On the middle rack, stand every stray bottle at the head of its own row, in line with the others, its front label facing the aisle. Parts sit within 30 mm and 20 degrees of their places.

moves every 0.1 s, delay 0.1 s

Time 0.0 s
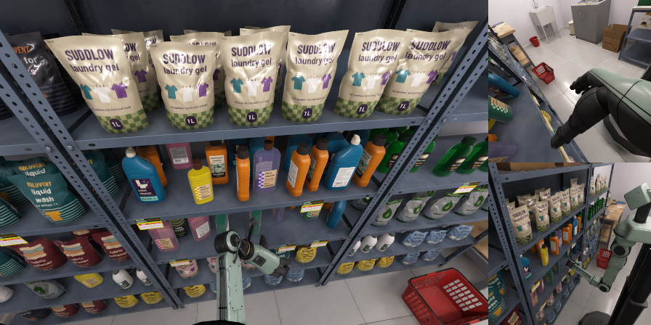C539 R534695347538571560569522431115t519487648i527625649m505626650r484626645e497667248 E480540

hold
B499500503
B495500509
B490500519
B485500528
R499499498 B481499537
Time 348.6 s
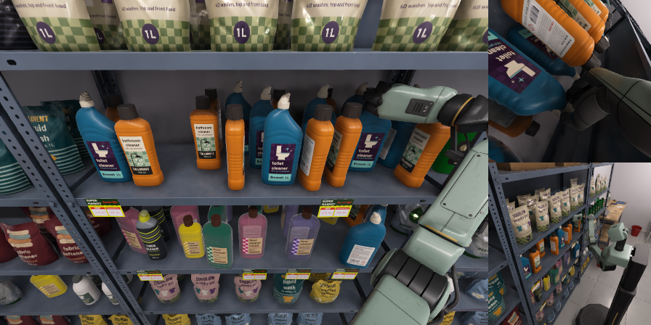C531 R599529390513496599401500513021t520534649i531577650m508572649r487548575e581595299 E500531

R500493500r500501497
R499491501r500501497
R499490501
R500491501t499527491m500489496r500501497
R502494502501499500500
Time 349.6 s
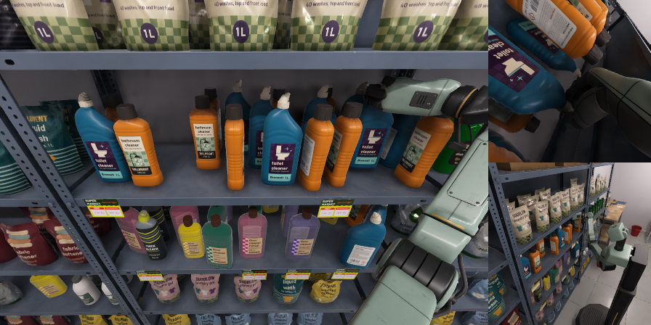C531 R601526394510496599401500510020t522535648i532576650m509571649r487551567e582588300 E500531

R503499504500499500500
R502500502
R501501500
R500502499t497527490r500501500
R499503499
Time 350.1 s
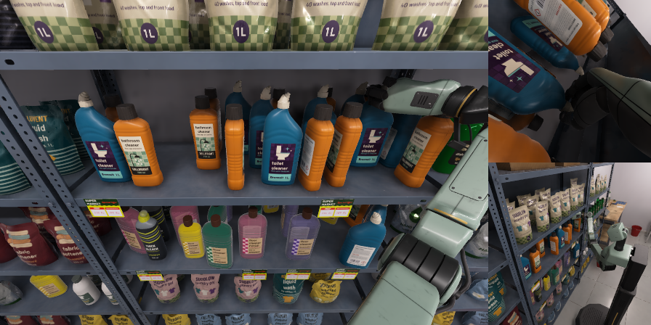C531 R604527396509496600400500509020t522535648i532576650m509571649r487551567e582586300 E500531

R498503499
R500506499t498521493i497488496m499492496
R504506500t499507498i499496499m500497499
R508505501t501500500i501501500m500501500
R507505502t501500500
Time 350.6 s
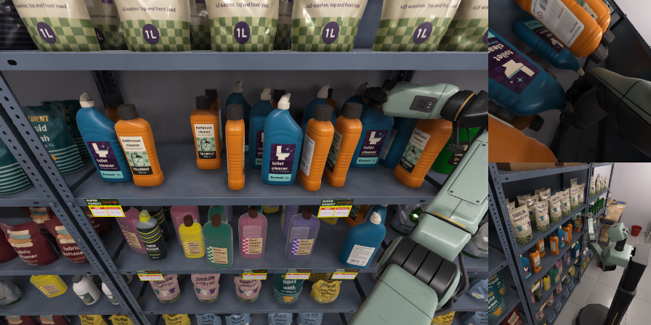C531 R604528396509495599400500509020t521534648i531576650m508571649r487552567e582588301 E500531

Ri501502500m500502500
R502505501499500500500t500499500
Rt500498500i500504500m501503500
Rt499494500i500508500m501511501r500498504
Rt498491500i500512500m500516501r500497507
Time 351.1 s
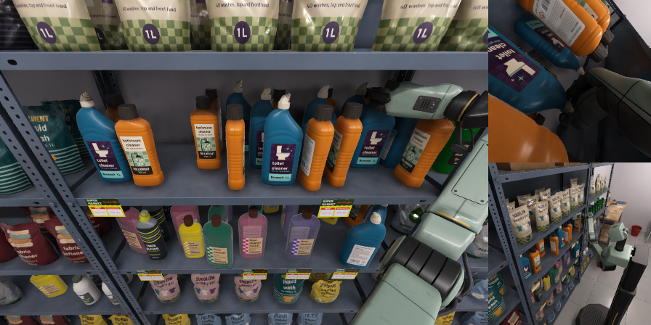C531 R606528396508495600400500508025t522532649i532578650m508574649r487552567e583587300 E500531

Rt498490500i499514499m499516500r500497509
Ri499512499m499508500r500498508
Rt499497500i499506499
Ri500498500r500500503
Ri500495501
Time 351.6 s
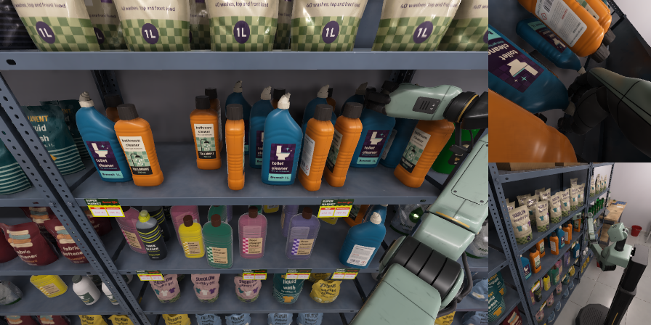C531 R606529396508496600400500508053t520521649i531596649m508591650r487548578e583587300 E500531

Rt500501500
hold
hold
R499500497
R499500494
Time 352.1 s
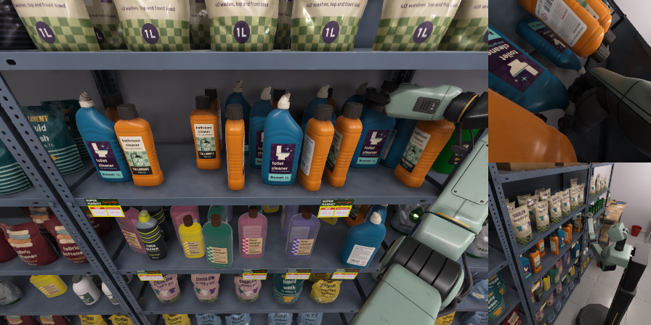C531 R606530396509496600400500509050t520522649i531591650m508591650r487548579e583587300 E500531

R499500488
R499501482500501500500
R498501476
R497500473
R498499474
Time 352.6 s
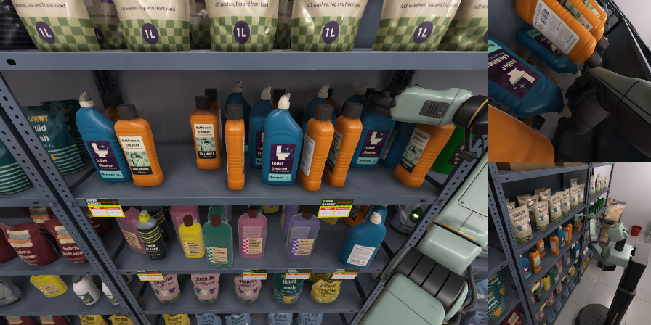C531 R605530388510496599400500510050t520522649i531591650m508591650r487548579e584592296 E500531

R498499477
R499500483
R499500491500500500500
R500500497
hold
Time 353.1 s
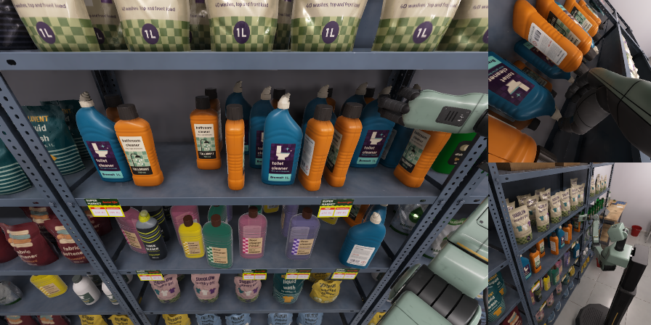C531 R605530378510496599400500510050t520522649i531591650m508591650r487548579e586596291 E500531

hold
R499500497
R499500492
R499501482
R499504472
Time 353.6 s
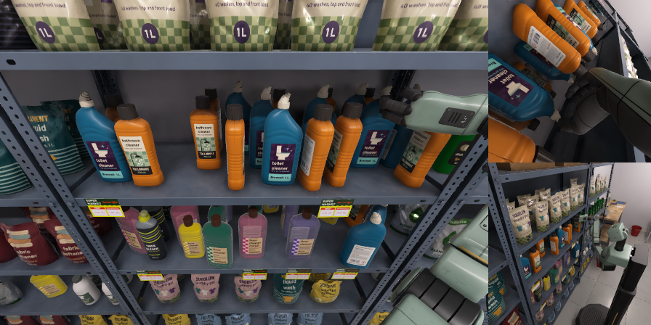C531 R604530375510496599401500510050t520522649i531591650m508591650r487548579e587597290 E500531

R498511464500501500500
R498520460500502500500
R497529463500502500500
R497536468500502500500
R498542472500503500500
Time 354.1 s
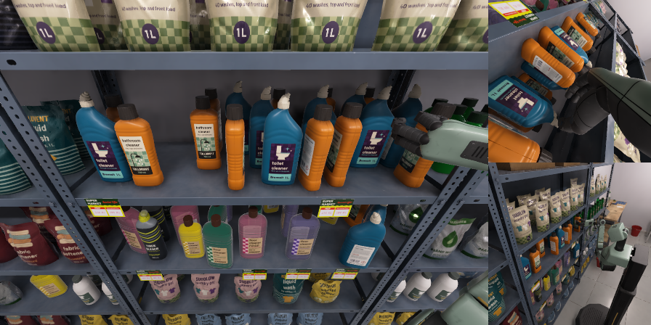C531 R603541355514496599401500514050t520522649i531591650m508591650r487548579e587610278 E500531

R499544475500504500500
R499546479500504500500
R499547482500504500500
R500549485499505500500
R500549487499506500500
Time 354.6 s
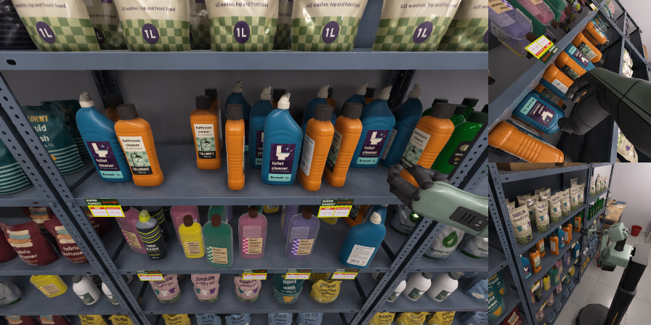C531 R603566342522495597403500522050t520522649i531591650m508591650r487548579e577633265 E500531

R499549488500505500500
R500549490500505500500
R501550492499505500500
R500550495499504500500
R501549500499504500500
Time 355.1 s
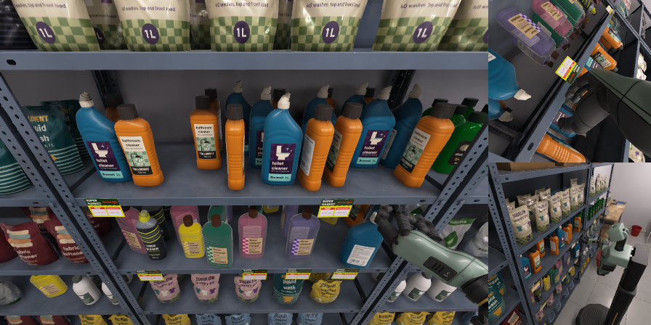C531 R604594336533496594405500533050t520522649i531591650m508591650r487548579e559652256 E500531

R502546505499503500500
R503538509500502500500
R504529511
R503517509
R501508506499501501500
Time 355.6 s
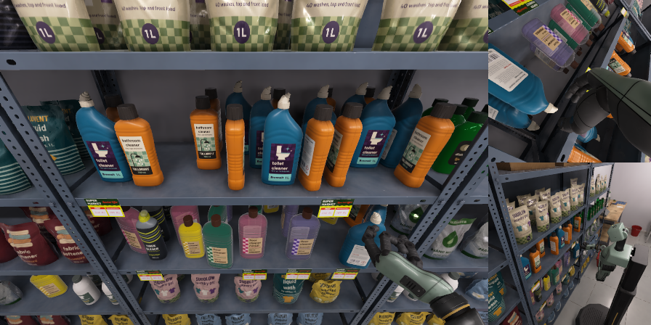C531 R606615340536495593407500537050t520522649i531591650m508591650r487548579e546660253 E500531

R500503503
hold
hold
R501500502
R501501505
R502504511
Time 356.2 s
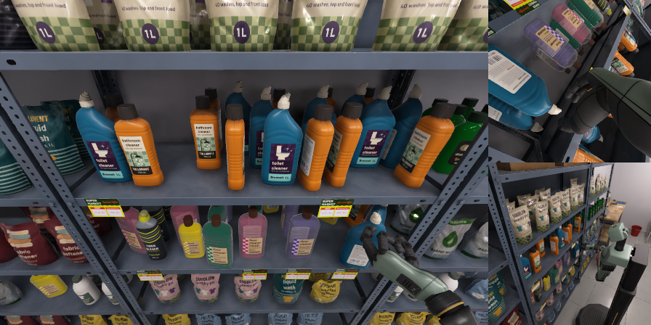C531 R606617342537496593407500537050t520522649i531591650m508591650r487548579e545660254 E500531

R503506518
R504506524
R506505528
R506503526
R506500520t500501500i500498500m500499500
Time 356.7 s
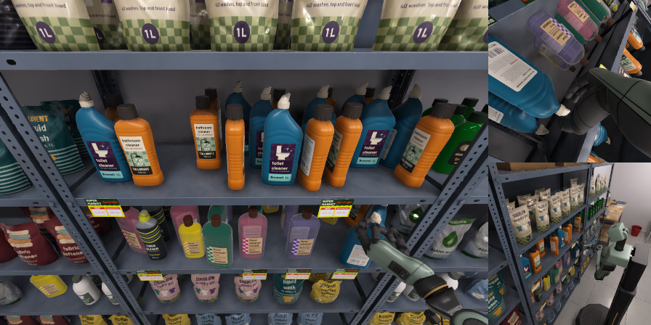C531 R608619352537496593407500537050t520522649i531591650m508591650r487548579e547659258 E500531

R504500512t500505500i500494500m500495500
R502499507t500508500i500491500m500492500
Rt500510500i500489500m500490500
Rt500511500i500489500m500489500
Rt499510500i500489500m500489500
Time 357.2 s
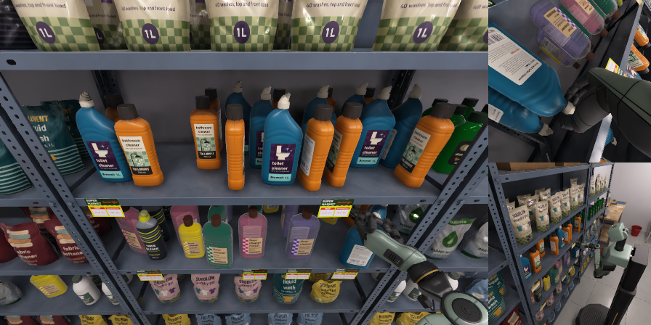C531 R610619359537496593407500537035t520529649i531582650m508583650r487548579e549657262 E500531

Ri500498499m500497500
Rt500507497i499494497m500498498r500500499
Rt502519493i498490496m500494496r500500496
Rt503526490i498484495m499488494
Rt503525491r500500496
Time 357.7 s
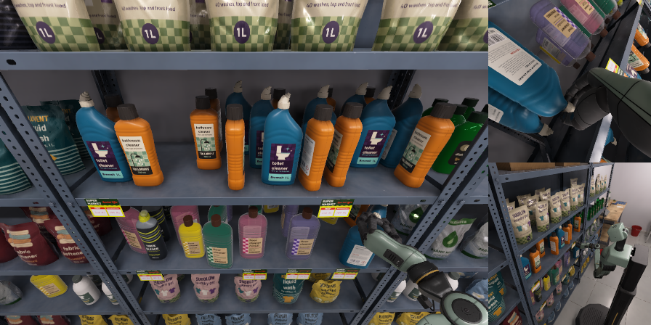C531 R610619359537496593407500537023t520535648i531577650m508577649r487548578e549657262 E500531

Rt503525491i498483495m499487495r500500497
Rr500500497
Rr500501497
R500496500r500501497
R501492499
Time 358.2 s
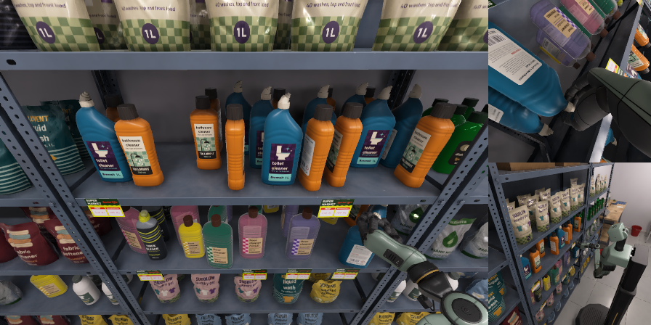C531 R610619359537496593407500537021t520536648i532577650m508577649r487549572e549657262 E500531

R500490498r500501497
R499490496501500499500
R499492491
R499492488t500526491m499489496r500502499
R500494485
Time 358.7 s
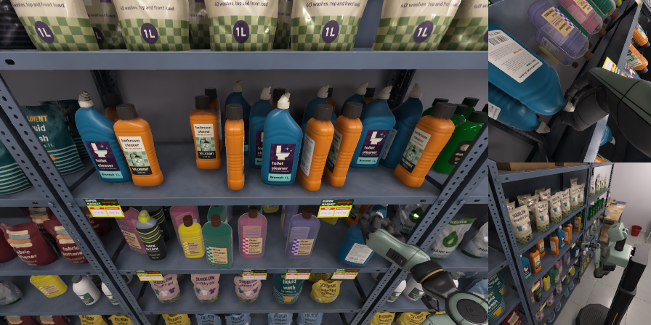C531 R610617357537496593407500537021t522536648i532577650m508576649r487550568e550656261 E500531

R500495482
R499494479
R498491477
R498488476
R499484477501499500500
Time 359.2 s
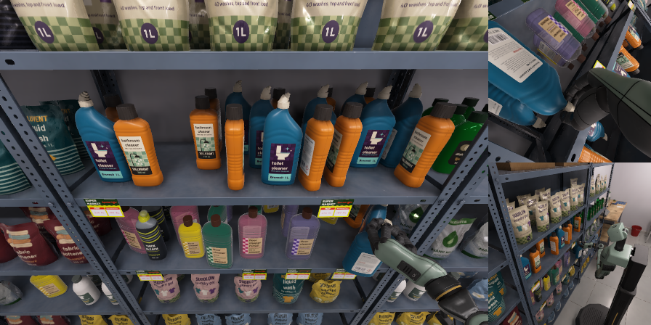C531 R610614347537496593407500537022t522536648i532577650m508576649r487552568e549658257 E500531

R499480479t499525491
R499476482
R498471485500499500500
R497468487
R497465488501499500500
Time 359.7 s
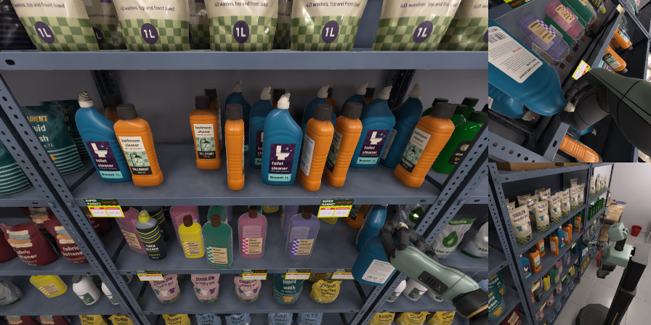C531 R609604336536496593407500536022t521536648i532577650m508576649r487552568e554655254 E500531

R497463489501499500500
R497461492501499500500
R497460493500499500500
R497459494500498500500
R497459495
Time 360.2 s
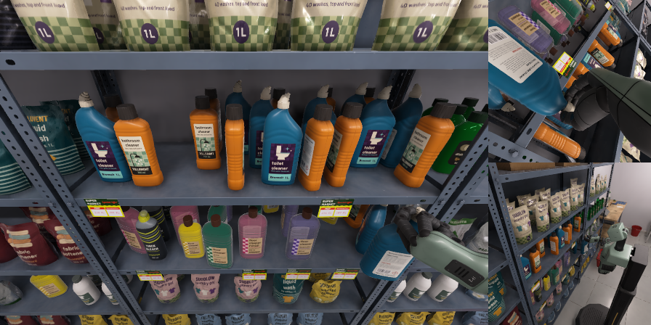C531 R608584331534497594406500534022t521536648i532577650m508576649r487552568e565648254 E500531

R497460497501499500500
R496460498501499500500
R496459499501498500500
R497459499
R497460500501498500500
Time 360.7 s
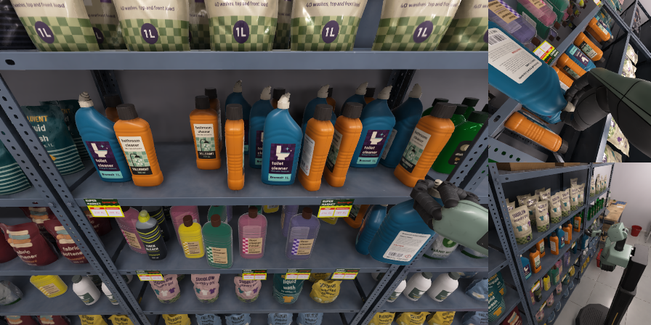C531 R606562329531497595405500531022t521536648i532577650m508576649r487552568e578635256 E500531

R496460502
R496461504501499500500t498525491
R496463505501498500500
R496466506
R497469508501499500500
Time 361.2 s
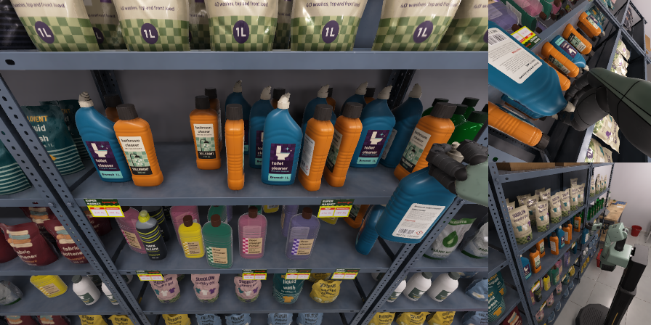C531 R605541331528497596404500528022t521536648i532577650m508576649r487552568e589619260 E500531

R497473511501499499500
R497477513500499499500
R497482516500499500500
R497487520501498500500
R497490524
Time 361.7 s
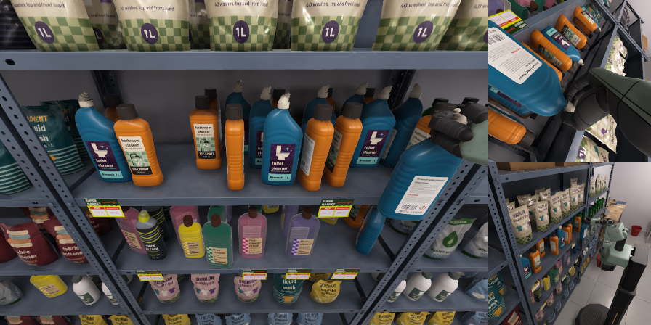C531 R603528338526497597403500526022t520536648i532577650m508576649r487552568e593606267 E500531

R498493528501499500500
R498495530
R497496532500499500500
R497497532
R497498531501499500500
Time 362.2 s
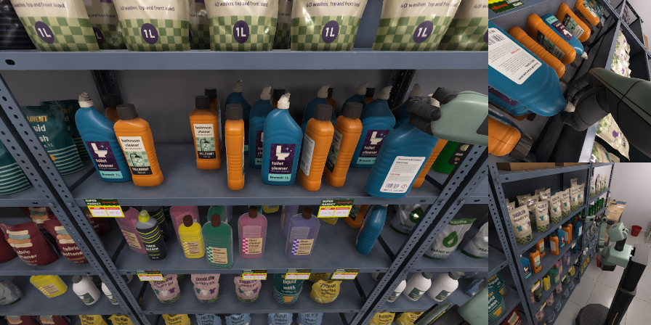C531 R603526355523496597403500523022t520536648i532576650m508576649r487552568e590602279 E500531

R498497527501499500500
R498497522500499500500
R498497516
R498497512
R498497508
